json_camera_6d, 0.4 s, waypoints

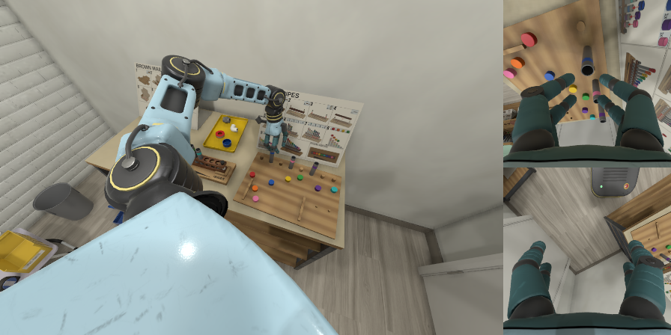R 408 226 146, 0 61 80, -61 -63 48, 112, tips 19 -66 131, 19 66 131, -19 66 131, -19 -66 131. L 111 -93 737, 17 69 70, 61 -63 48, 33, tips 18 25 131, 19 -25 131, -19 -24 131, -19 24 131. Base. Head 52 53. Camera 660, 0 -60 -80
{"right": {"position": [0.408, 0.226, 0.146], "rotation": [-0.790, 0.488, -0.372, -0.613, -0.629, 0.478], "gripper": 0.112, "thumb": [0.019, -0.066, 0.131], "index": [0.019, 0.066, 0.131], "middle": [-0.019, 0.066, 0.131], "ring": [-0.019, -0.066, 0.131]}, "left": {"position": [0.111, -0.093, 0.737], "rotation": [-0.777, -0.344, 0.527, 0.606, -0.634, 0.481], "gripper": 0.033, "thumb": [0.018, 0.025, 0.131], "index": [0.019, -0.025, 0.131], "middle": [-0.019, -0.024, 0.131], "ring": [-0.019, 0.024, 0.131]}, "base": [0.000, 0.000, 0.000], "head": [0.911, 0.919]}

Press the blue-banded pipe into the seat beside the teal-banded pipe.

{"right": {"position": [0.408, 0.226, 0.146], "rotation": [-0.790, 0.488, -0.371, -0.613, -0.629, 0.478], "gripper": 0.112, "thumb": [0.019, -0.066, 0.131], "index": [0.019, 0.066, 0.131], "middle": [-0.019, 0.066, 0.131], "ring": [-0.019, -0.066, 0.131]}, "left": {"position": [0.111, -0.078, 0.758], "rotation": [-0.777, -0.343, 0.527, 0.606, -0.633, 0.482], "gripper": 0.014, "thumb": [0.018, 0.021, 0.131], "index": [0.019, -0.021, 0.131], "middle": [-0.019, -0.022, 0.131], "ring": [-0.019, 0.022, 0.131]}, "base": [0.000, 0.000, -0.001], "head": [0.910, 0.920]}
